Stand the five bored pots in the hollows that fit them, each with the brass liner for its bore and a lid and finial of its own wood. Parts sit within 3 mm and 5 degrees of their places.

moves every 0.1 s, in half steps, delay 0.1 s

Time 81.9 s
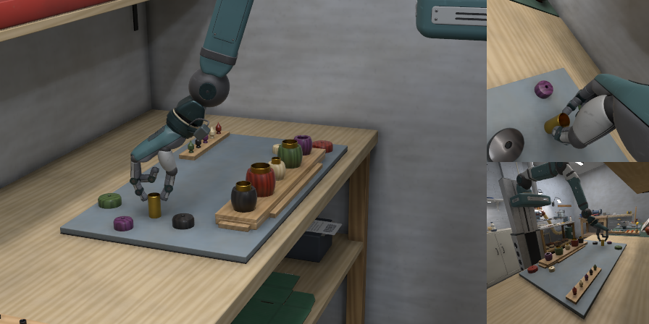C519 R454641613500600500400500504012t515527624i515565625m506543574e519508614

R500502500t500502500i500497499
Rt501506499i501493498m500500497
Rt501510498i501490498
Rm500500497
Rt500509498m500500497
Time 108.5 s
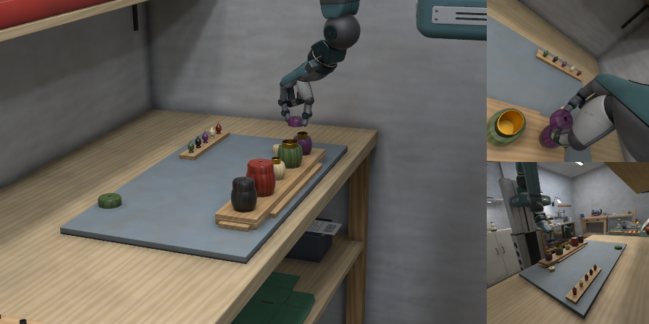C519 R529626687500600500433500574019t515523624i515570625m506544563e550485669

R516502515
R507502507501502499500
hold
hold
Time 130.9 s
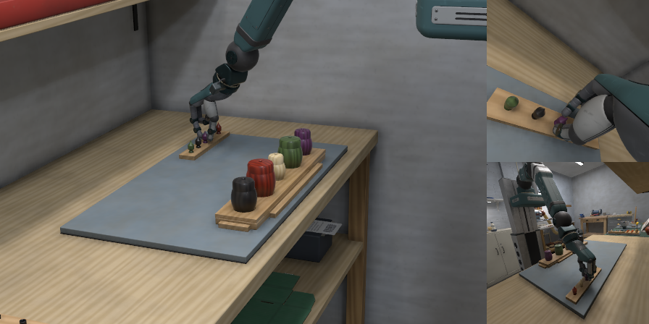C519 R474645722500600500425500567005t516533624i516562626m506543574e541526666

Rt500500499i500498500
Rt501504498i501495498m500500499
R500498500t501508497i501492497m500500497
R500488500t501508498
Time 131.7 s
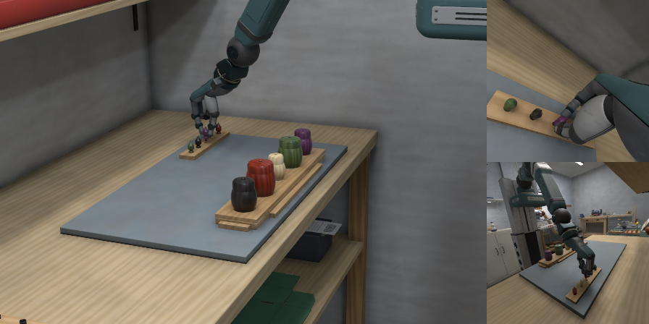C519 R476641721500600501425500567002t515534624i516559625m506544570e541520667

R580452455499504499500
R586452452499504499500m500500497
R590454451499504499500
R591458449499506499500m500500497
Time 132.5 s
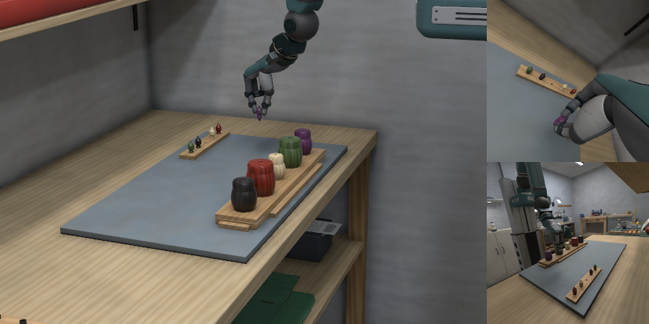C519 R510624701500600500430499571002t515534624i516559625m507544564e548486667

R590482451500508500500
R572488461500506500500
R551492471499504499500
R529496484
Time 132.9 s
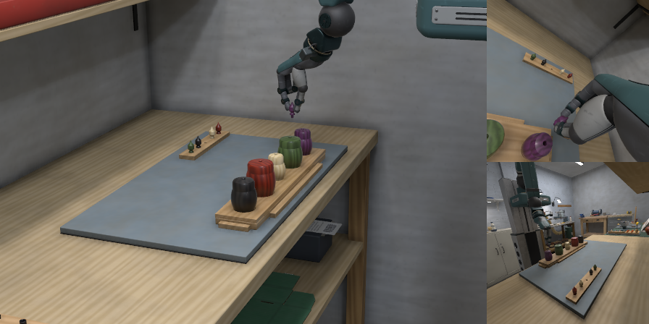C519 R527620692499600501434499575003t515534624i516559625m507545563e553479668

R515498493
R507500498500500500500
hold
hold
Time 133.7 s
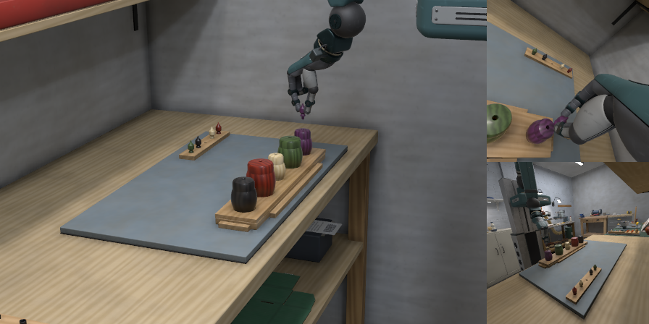C519 R531621689500600500435500576003t515534624i516559625m507545563e554479669

R500524500
R500518500
R500516500
R500510500
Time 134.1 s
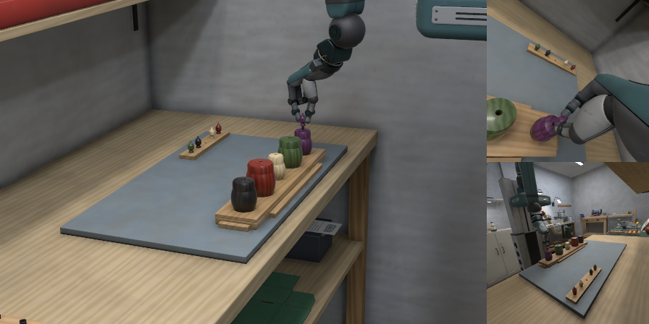C519 R531626689500600500435500576003t515534624i516559625m507545563e552486671

hold
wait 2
R501504501t501503499i500497499
R501508501t501500500i500499500
Rt500498500i500502500
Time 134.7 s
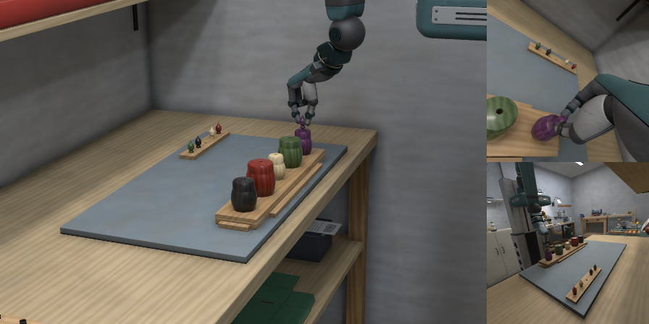C519 R531628689500600500435500576003t516534624i516560625m507545563e552487671

Rt500496500i500504500
hold
Ri500503500m500500501
Rt500498500m500499505
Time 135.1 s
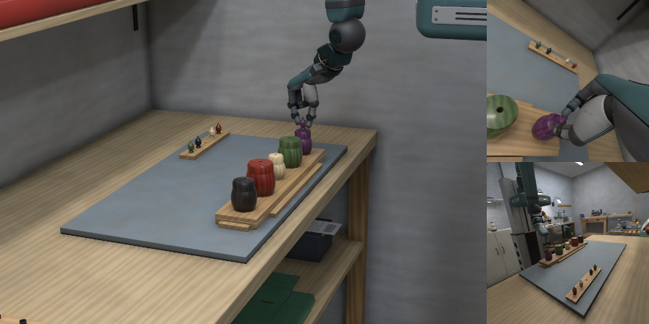C519 R531628689500600500435500576009t516530624i516564625m507545563e552487671

Ri500502500m500499504
R500496500i499501500m500499507
R500478500m500500504
R496460504t500497500i500502500m500501504
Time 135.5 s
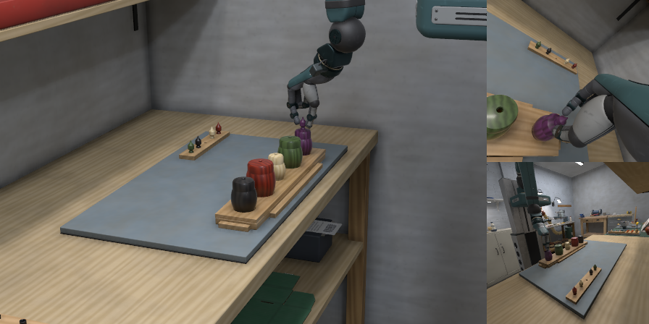C519 R531627689500600500435500576011t515529624i515566625m507543569e552486671

R479454521i500502500m500500502
R457462544m499500502
R437482564m499500502
R429504573m500500502
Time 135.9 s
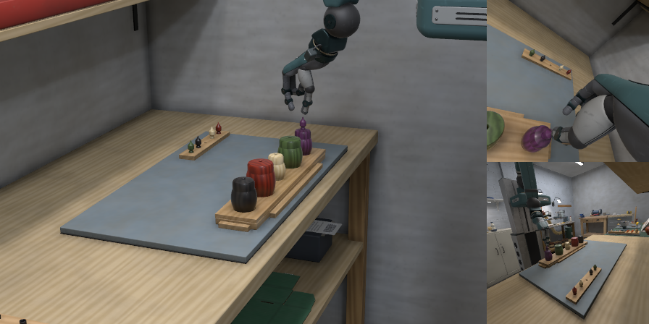C519 R526619695500600500435500576014t515526624i515568625m506543572e553479669

R425520577500498500500m500500502
R420528579
R419532580
R420532582
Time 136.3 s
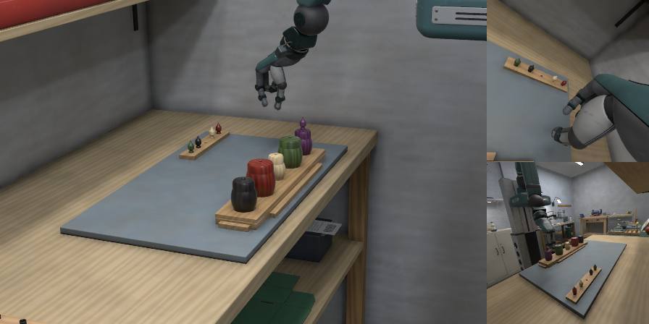C519 R512623709500600500434500575014t515526624i515568625m506543574e551486670

R423534582
R423534582501498501500
R422538580
R426538576
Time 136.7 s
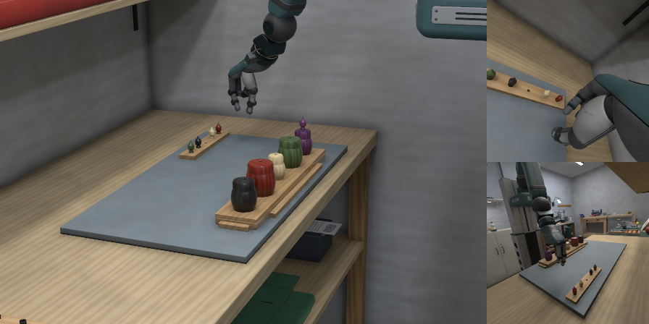C519 R494630728501600500433501574015t515526624i515568625m506543574e547507673

R441534560
R460524544
R478514526
R487508513
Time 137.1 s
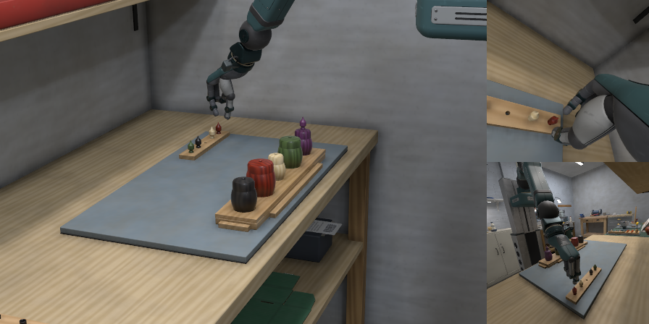C519 R483636738500600499433501574015t515526624i515568625m506543574e547521673

hold
hold
hold
R501518501
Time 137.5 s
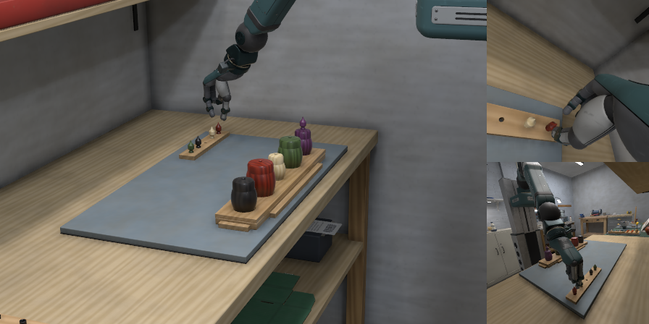C519 R482637740500600500433500574015t515526624i515568625m506543574e547525673

R501536501t500503500i500496499m500500499
R501542499t500502501i500497500m500500501
R500530500t500502500i500497500m500500499
R500518500t500503500i500498500m500500501
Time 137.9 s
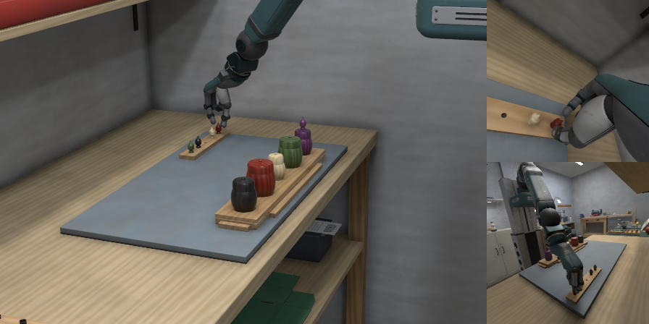C519 R482643740500600500433500574011t515528624i515565625m506543574e548533672

Rt500504500i500496500
Ri500496500
R500500500t499504500i500496500
Rt499504500i500496500
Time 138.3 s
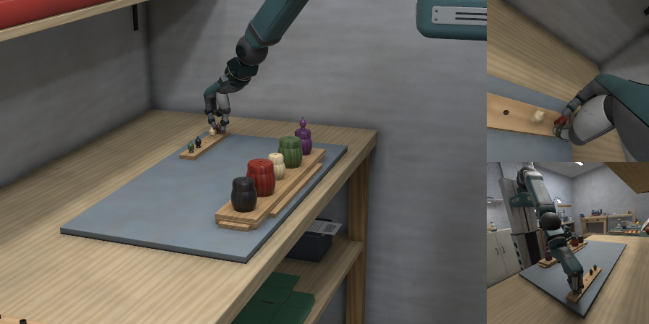C519 R482645740500600500433500574006t516531624i515562625m506543575e549535672

Rt500504500i501496500
Rt500501499i500498499m500500499
Rt501505498i501495498m500500498
R500498500t501507498i501493498m500500497
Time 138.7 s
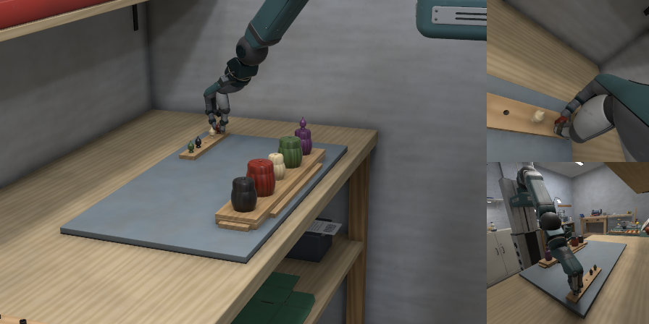C519 R482645740500600500433500574004t515533624i516560625m506543574e549535672

R500488500t501507498i501494498m500500497
R500474497t501507498i501494498m500500497
R504456482500498500500i501493498m500500497
R509442459499496499500t501507498m500500497
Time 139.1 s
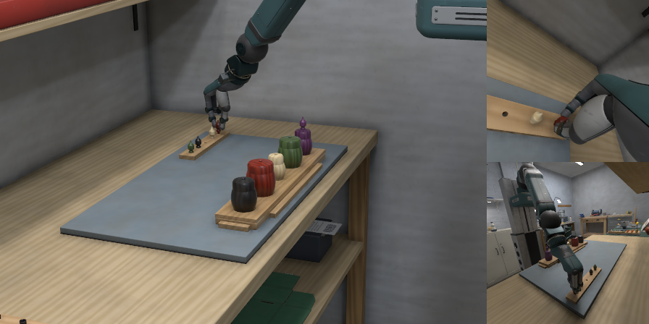C519 R482642740500600500433500574002t515534624i516559625m506544571e547527672

R515440433499494499500
R517448416500492500500m500500497
R521464401500490500500
R523474391499490499500m500500497
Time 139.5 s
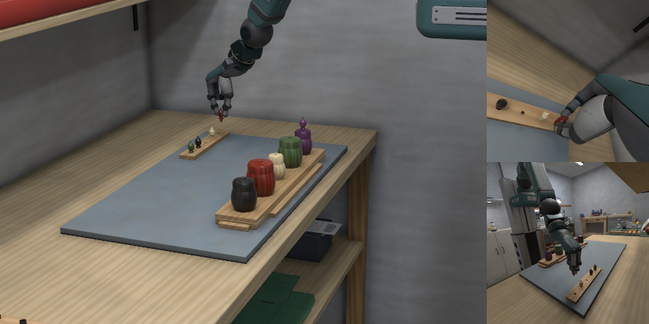C519 R485630726499600501430499571002t515534624i516559625m506544567e544505670

R523480385499488499500
R523480385499488499500m500500497
R523482385499486499500
R521482384499486499500
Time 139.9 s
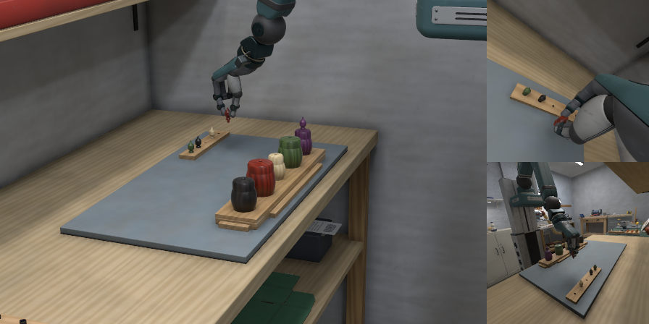C519 R489626706500600501425499566002t515534624i516559625m507544565e542494665

R521482384499484499500m500501499
R523482385499484499500
R523482385499482499500
R523482385499482499500
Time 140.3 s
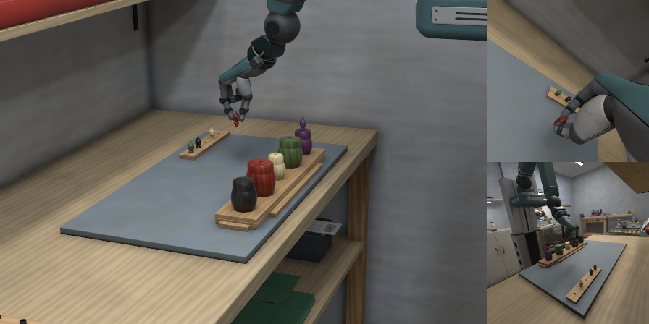C519 R495622680500600501417500556003t515534624i516559625m507545563e538483654

R521480384500480500500
R521480384500480500500
R523482382499478499500
R523484382499476499500
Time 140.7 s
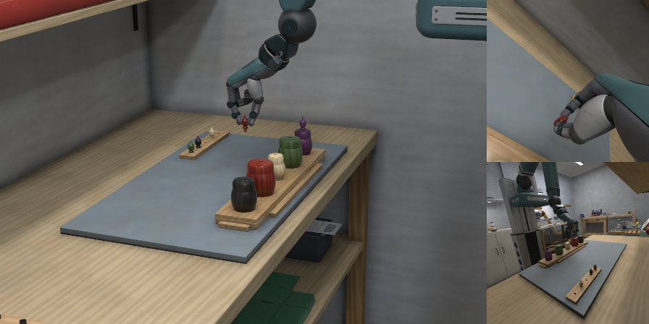C519 R500618657500600501410500544003t515534624i516559625m507545563e535477643

R521486384499474499500
R521488389500476500500
R516490409499480501500
R512492433499484501500
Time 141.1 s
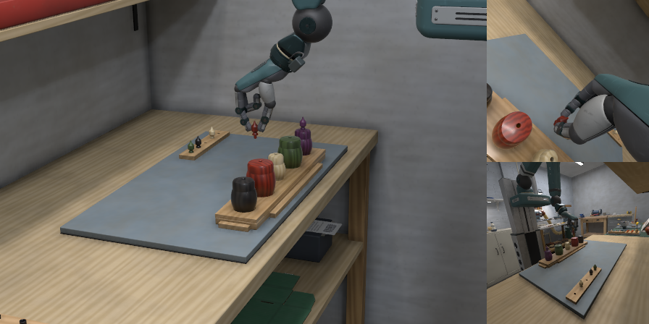C519 R505615635500600501404500528003t515534624i516559625m507545563e532474630

R507496459499490499500
R503498477
hold
hold
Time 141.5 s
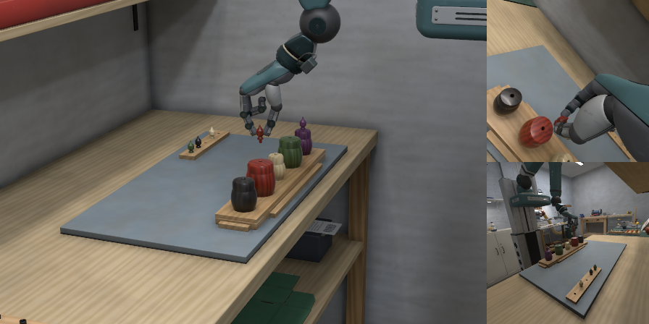C519 R506614628500600500402500522003t515534624i516559625m507545563e531473626

hold
R500514500
R500528500
R499536499
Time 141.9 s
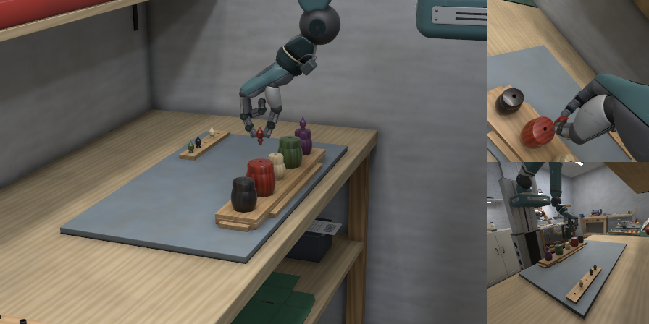C519 R506617628500600500402500522003t515534624i516559625m507545563e530476626

R497532500
R500526500
R500520500501500501500
R500518500
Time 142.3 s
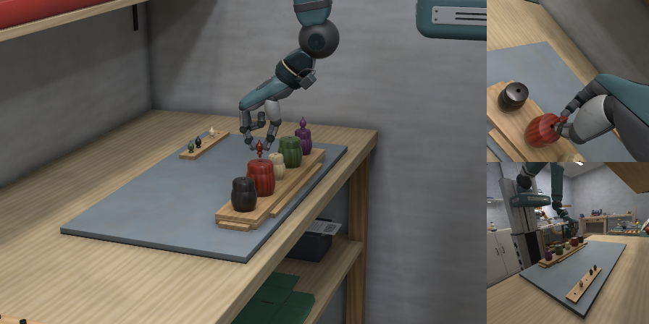C519 R506622628500600500402500522003t515534624i516559625m507545563e528481627

R500516500
R500510500500500500500
hold
hold
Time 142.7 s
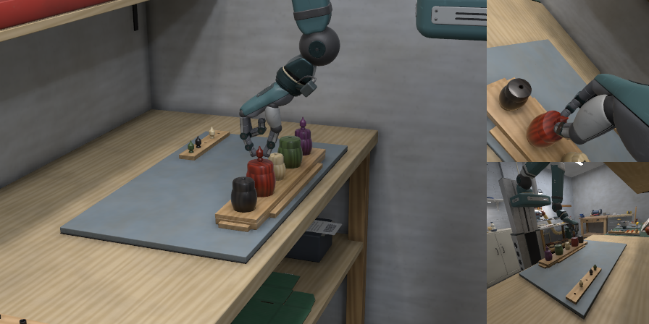C519 R506625628500600500402500521003t515534624i516559625m507545563e526484627

hold
R501502501t501503499i500496499
R501506501t500501500i500499500
R500506500t500498500i500502500
Rt500496500i500504500
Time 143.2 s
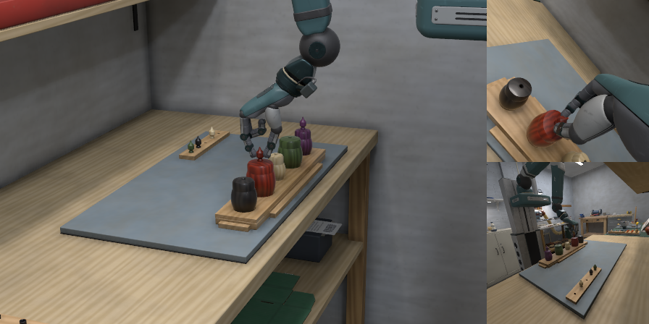C519 R506625628500600500402500522004t515533624i516560626m507545563e526485627

Rt500496500i500504500
Ri500504500m500500501
Rt500498500m500499505
Rm500499504
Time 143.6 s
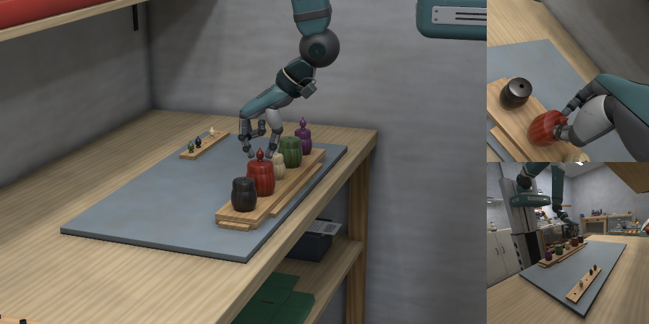C519 R506626628500600500402500521010t515529624i516564625m507545563e526485627

R500496500i499501500m500499507
R500478500m500500505
R499460504t500497500i500502500
R486454528500506500500i500502500m500500502
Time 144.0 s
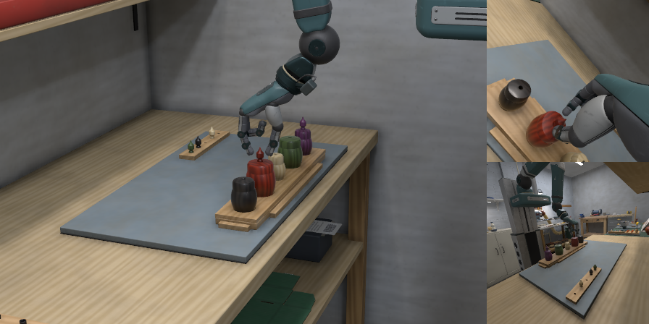C519 R505622628500600500402500522012t515528624i515566625m507544571e527481627

R471464556500514500500m500500502
R457488581500518500500m500500502
R450510597500520500500m499500502
R449522604500520500500
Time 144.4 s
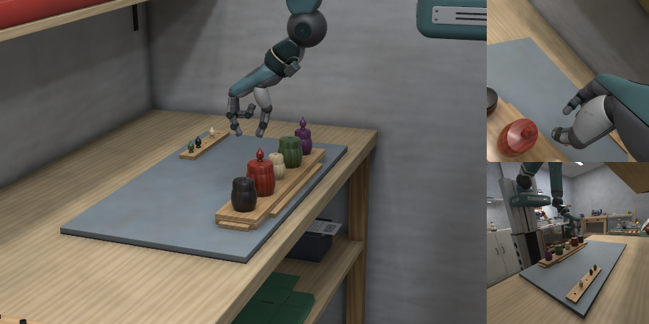C519 R499618640500600500405500531015t515526624i515568625m507543573e531477632

R448524605500518500500m500500501
R446526607500518500500
R448526608501516501500
R449526607501514501500
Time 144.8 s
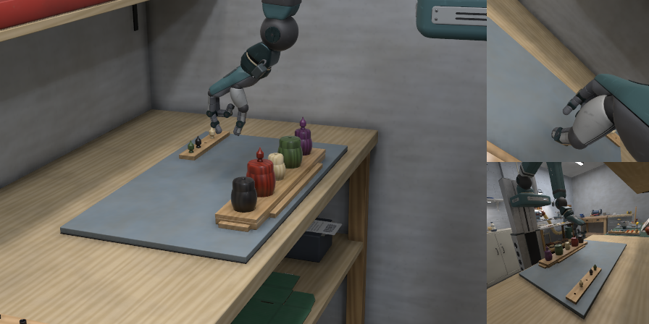C519 R487624663500600500410500544015t515526624i515568625m506543574e532485645

R449528607501514501500
R449530604500514500500
R449534604501512501500
R450536602501510501500
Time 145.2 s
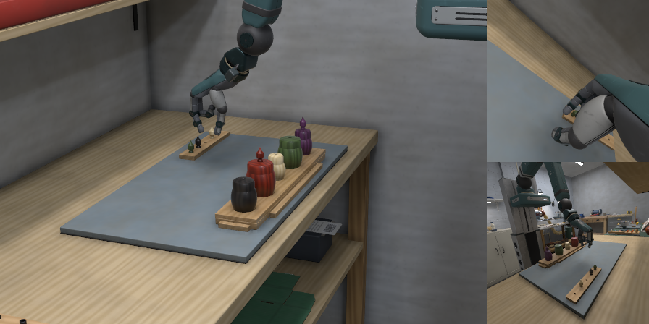C519 R477629682501600499414501552015t515526624i515568625m507543574e533493652

R452536598501510501500
R461530580501508501500
R472522557501506501500
R485512533
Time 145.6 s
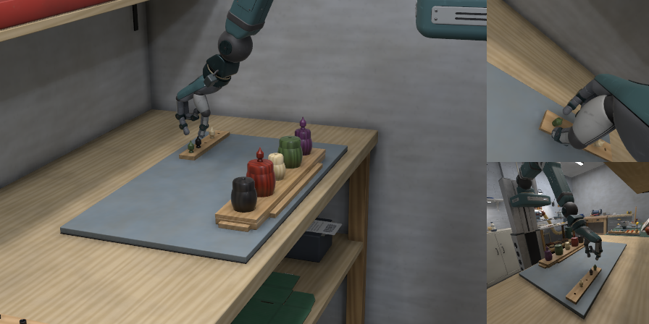C519 R468636701500600500418500557015t515526624i515568625m507543574e534511659

R492506517
hold
hold
hold
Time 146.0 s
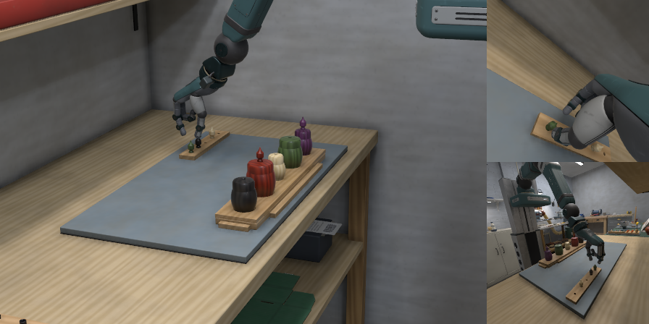C519 R467637703500600500418500558015t515526624i515568625m507543574e535513659

R500518500
R499534501t500503500i500495499m500500499
R500540500t500502500i500497500m500500501
R500530500t500503500i500497500m499500500
